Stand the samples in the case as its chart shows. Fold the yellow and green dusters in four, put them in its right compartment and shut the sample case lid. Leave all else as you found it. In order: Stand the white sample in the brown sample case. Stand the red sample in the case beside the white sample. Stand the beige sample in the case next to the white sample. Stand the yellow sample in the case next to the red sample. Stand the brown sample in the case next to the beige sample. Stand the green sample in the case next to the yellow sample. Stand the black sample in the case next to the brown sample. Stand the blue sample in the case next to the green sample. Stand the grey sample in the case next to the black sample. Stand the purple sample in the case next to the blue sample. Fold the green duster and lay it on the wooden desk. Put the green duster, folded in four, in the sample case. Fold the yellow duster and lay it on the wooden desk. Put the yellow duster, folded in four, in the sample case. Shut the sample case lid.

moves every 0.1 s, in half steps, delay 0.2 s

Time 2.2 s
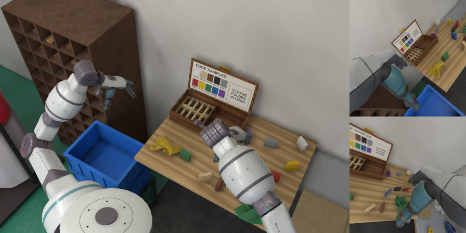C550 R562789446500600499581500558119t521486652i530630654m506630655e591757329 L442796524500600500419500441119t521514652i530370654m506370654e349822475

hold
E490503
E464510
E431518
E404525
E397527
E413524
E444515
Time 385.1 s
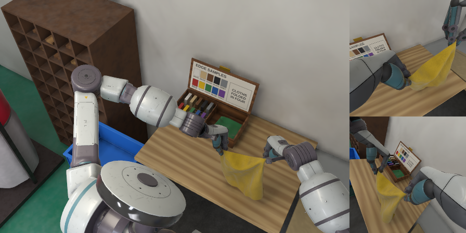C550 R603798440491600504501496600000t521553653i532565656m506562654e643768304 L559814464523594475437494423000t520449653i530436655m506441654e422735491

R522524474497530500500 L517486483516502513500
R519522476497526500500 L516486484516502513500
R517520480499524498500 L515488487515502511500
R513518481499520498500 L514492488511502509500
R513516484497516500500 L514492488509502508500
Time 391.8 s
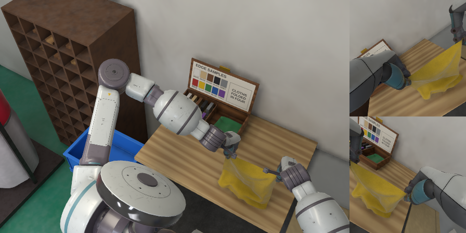C550 R617822433493600504546500589000t521553653i532565656m506561654e641773296 L568821464504600496439500420000t520449653i530436655m506441654e451726487

R523532530 L519534529
R523532530 L520532530e517520504
R520534530 L520534530502500499500e518518503
R519534529 L520532530
R520538527 L519538529
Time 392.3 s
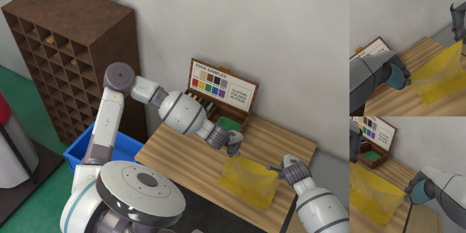C550 R623830440492600504546500589000t521553653i532565656m506561654e642775302 L573829472504600497440500420000t520449653i530436655m506441654e455732489

R520532530 L520532530
R520532530 L520534530
R522534529 L522534529
R522534529 L522534529e520522502
R522534529 L520534530e521522500
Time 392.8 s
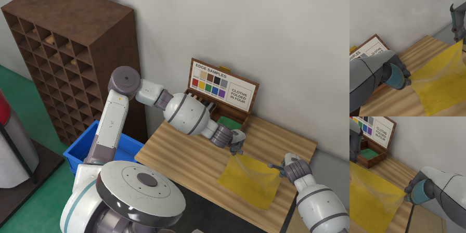C550 R628839448493600504546500589000t521553653i532565656m506561654e643779309 L578838479504600497439500420000t520449653i530436655m506441654e459739490

R522534529 L520536530e521522500
R520534530 L520534530
R520534530 L520534530
R520532530e500508528 L520534530
R520532530e500506528 L520534530
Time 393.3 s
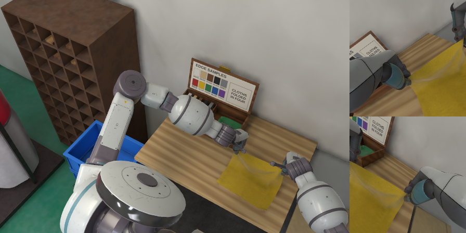C550 R633848455493600504546500589000t521553653i532565656m506561654e643783316 L584847487504600497439500420000t520449653i530436655m506441654e463745491

R520532530 L520534527
R520534530 L522532529
R523532530 L521530532
R524528532 L523528533e523520496
R524526535 L524526535
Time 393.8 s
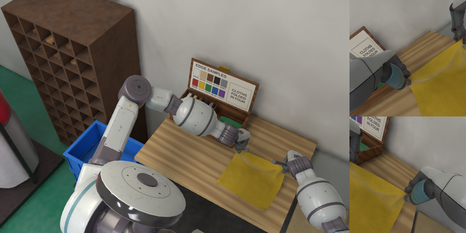C550 R638856463493600504546500589000t521553653i532565656m506561654e643786324 L589855494504600497440500420000t520449653i530436655m506441654e468752491

R524520538 L525520536
R527518538 L525520536
R528512539 L526514541e522516495
R528510539 L528510542e525512492
R526508541 L528508539
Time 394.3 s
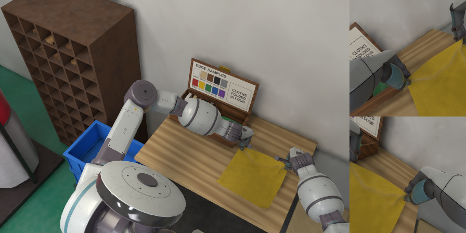C550 R644862471492600504546500589000t521553653i532565656m506561654e642788331 L595861502504600497440499420000t520449653i530436655m506441654e472757490

R528506539 L528504539
R526508541e494502542 L528506539
R528506539 L528506542
R528504542 L529506541
R529504541 L528504542502500499500
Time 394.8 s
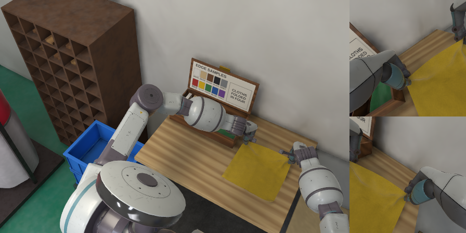C550 R652864482492600504546500589000t521553653i532565656m506561654e640790344 L602863513504600496440499420000t520449653i530436655m506441654e480762488

R528506542 L529504541e518540493
R528506539 L528506539e519542492
R528506539 L528508542
R528504539 L528506542
R524504538 L525506536
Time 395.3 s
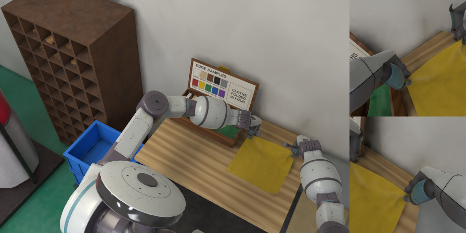C550 R659865492492600504546500589000t521553653i532565656m506561654e637791355 L609864524504600496439499421000t520449653i530436655m506441654e485770485

R523504533 L521504532
R516504526 L518502524
R513502518 L513502518
L506500510
R503500503
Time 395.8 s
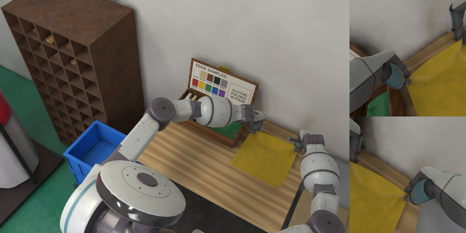C550 R664866500492600504546500589000t521553653i532565656m506561654e633793364 L615865532504600496439499421000t520449653i530436655m506441654e491775483

hold
R500500500 L500500500
hold
hold
R503500503 L503500503
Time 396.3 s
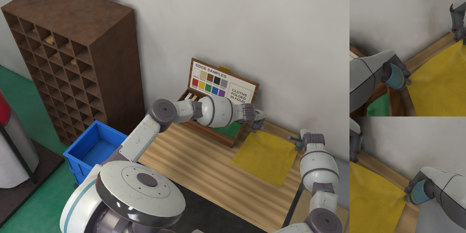C550 R665866501493600504546500589000t521553653i532565656m506561654e633793365 L615865533504600497439500420000t520449653i530436655m506441654e492776482

R504500507 L504500507
R507500512 L507502512
R510502515e493496519 L509504516
R514504520e491498526 L513504518502500499500
R514504522e488502529 L514502522e522508486
R512502524e485504528 L514502522
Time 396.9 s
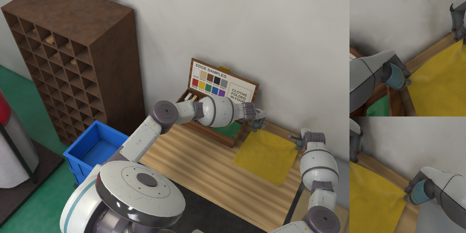C550 R666867503493600504546500589000t521553653i532565656m506561654e632793368 L617866535504600497439500420000t520449653i530436655m506441654e494778481

R512500521502500499500e485502526 L512500521
R510502515e488504520 L509502516
R507502512e492502515 L509500511
L504500507
L501502502
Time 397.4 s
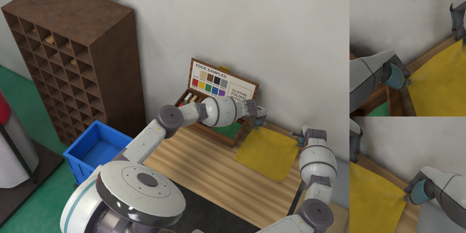C550 R670867509493600505546499589000t521553653i532565656m506561654e628794375 L620866541505600497439500421000t520449653i530436655m506441654e500781477

hold
hold
hold
hold
hold
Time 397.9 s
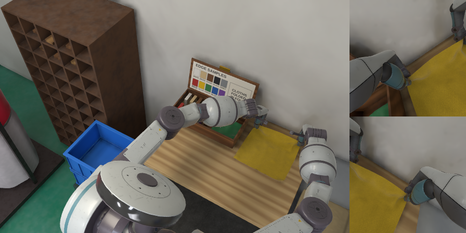C550 R670867509493600505546499589000t521553653i532565656m506561654e628794376 L620866541505600497439501421000t520449653i530436655m506441654e500782477

R497498497503500500500 L497498497
R496496493 L494494492503500500500
R491492486504500499500 L491490486506500498500
R489488483506500498500 L489486483506500498500
R485486479506500495500 L486486480506500498500
R484484477507500496500 L484486477507500496500
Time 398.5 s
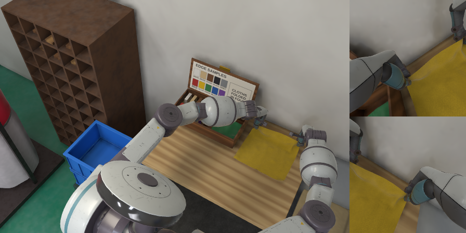C550 R668866507494600508546496589000t521553653i532565656m506561654e631794371 L619865539506600501439504421000t520449653i530436655m506441654e496778480

R482484476507500496500 L484484474507500496500
R484486474507500496500 L482484476507500496500e472466516
R482486476507500496500 L482486476505500496500e475468513
R482488476507500496500 L482488476505498496500e472474513
R481490474507500496500 L481492474506498498500e466496516
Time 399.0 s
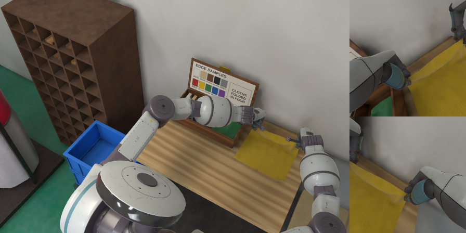C550 R665863502498599513546489588000t521553653i532565656m506561654e635793361 L615861534509599507440511421000t520449653i530436655m506441654e490772483

R481492474507500496500 L482492473507500496500e463508518
R484490474507500496500 L479490476509500495500e464506517
R481494474507500496500 L481492474509500495500
R478496474509500495500 L481494474509500495500
R480498473509500495500 L480498473509500498500
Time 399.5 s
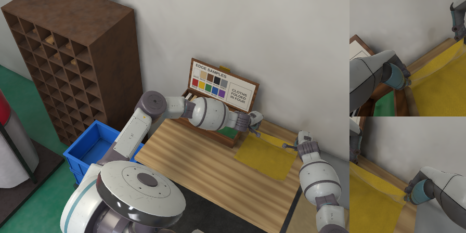C550 R660860496502598520545481587000t521553653i532565656m506561654e639792348 L610858527513598514441519422000t520449653i530436655m506441654e480769488

R480500473509498495500e508504460 L480500473509500498500
R481500474509500495500 L481500471509500495500
R480502473509500495500 L480502473509500495500e480500507
R478504474509500495500 L478504474509500495500e482500507
R481502474509500495500 L479502476509500495500
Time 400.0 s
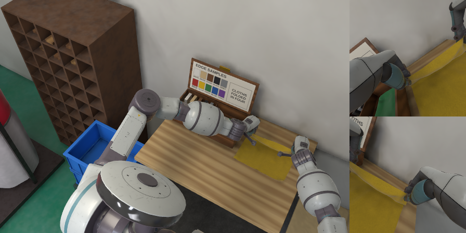C550 R655860489507596528544472585000t521553653i532565656m506561654e640795337 L605858520517596522442528424000t520449653i530437655m506441654e474770490

R480510473507500496500 L480510473507500496500
R479508476509500495500 L481508474509500498500
R481510474509500495500 L481510474510500497500
R481516474506500495500 L481514474509498495500e491512502
R482514476506500495500 L482514476507498496500
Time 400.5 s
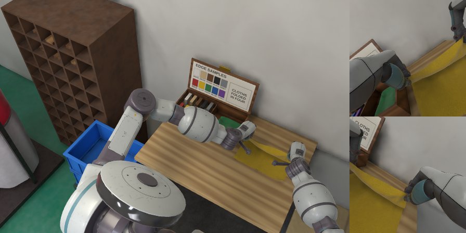C550 R650860484511593535543464583000t521553654i532565656m506561654e640798330 L601859515520594529443535426000t520449653i530436655m506441654e470771492

R482514479507500496500 L484514477507500496500
R484520477507500496500 L481520477506500498500
R482520479507500496500 L481520477507500496500
R484518477506500495500 L484518477507500496500e497514500
R484520477506500495500 L484522477507500496500
